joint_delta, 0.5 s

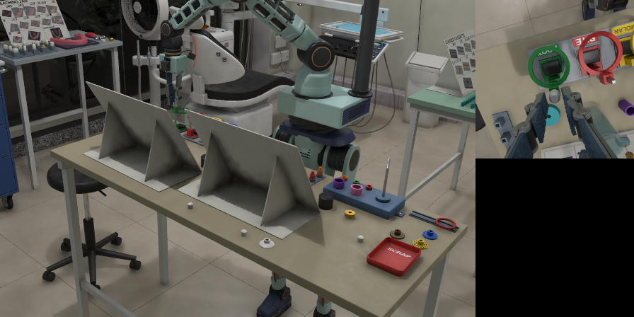R joints 35 46 -41 94 35 54 -89, 267 -476 999, -1 0 -100, 1 100 0, 24. Torso joints 454. Base. Camera 1661 1005 1676, -70 -58 -41, -65 76 3

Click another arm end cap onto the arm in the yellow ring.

R494483492497487516509503
